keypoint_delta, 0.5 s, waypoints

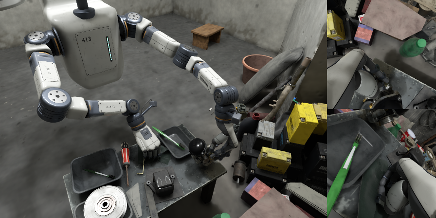R -56 699 546, 0 100 -1, 67 0 -74, 0, tips 17 38 106, 19 52 108, 7 44 69, -10 40 62, -21 39 56. L 167 608 465, -57 78 -27, -82 -56 12, 3, tips 9 -34 123, 20 -39 121, 6 -65 128, -12 -57 122, -27 -48 108. Camera 916, -1 64 77, 100 2 0

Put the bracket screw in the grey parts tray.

R500485500t500502499i500498499m500500499r500501499l501501499 L500499500504501500496496501t519473488i499507497m499523489r500501499l500500500
